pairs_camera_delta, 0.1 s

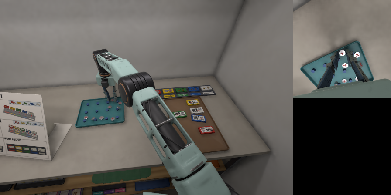R -217 4 864, 0 71 70, 100 4 -4, 28. Base. Camera 638, 0 -71 -70

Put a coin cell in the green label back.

position x=+0 y=+0 z=+0 grip=-10
